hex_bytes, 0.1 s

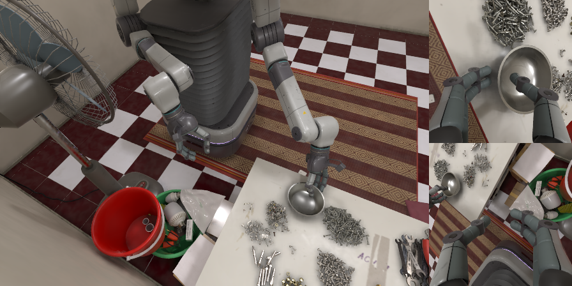R -84 595 401, 37 88 -29, -93 34 -14, 34, tips 0 -26 146, 12 25 147, -12 25 147. L 324 760 331, 3 85 -53, -74 -34 -58, 32, tips 0 25 145, 12 -24 147, -12 -23 146. Camera 788, -4 81 59, 100 6 0

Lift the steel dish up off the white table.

800800800800800800BB1800800800800800800800800800800800800800800800D088007F280080080D800800800800
